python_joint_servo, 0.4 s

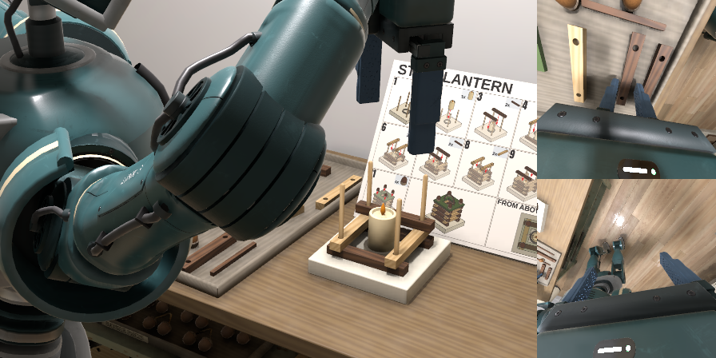R joints 158 55 -114 102 -45 115 -130, 312 -279 507, 0 0 -100, 0 -100 0, 110. L joints 69 120 -110 130 71 -55 -36, 153 467 53, -1 0 -100, -77 -64 1, 29. Torso joints 443. Base. Camera 17 -953 799, 23 87 -44, 96 -26 -1
right.servo_j([2.764, 0.957, -1.983, 1.785, -0.787, 2.007, -2.277])
right.gripper.move(0.110)
left.servo_j([1.200, 2.093, -1.921, 2.270, 1.246, -0.955, -0.633])
left.gripper.move(0.029)
torso.move(0.443)
base.move(0.000, 0.000, 0.000)

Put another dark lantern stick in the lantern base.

right.servo_j([2.765, 0.958, -1.983, 1.786, -0.787, 2.007, -2.277])
left.servo_j([1.186, 2.034, -1.995, 2.223, 1.188, -0.877, -0.599])
